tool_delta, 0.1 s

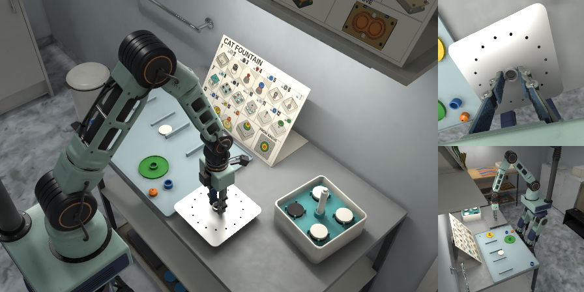R -13 1136 854, 0 100 1, 56 1 -83, 31. Base. Camera 1205, -1 72 69, 100 1 0

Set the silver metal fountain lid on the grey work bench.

R489536510499500500489 B500500500
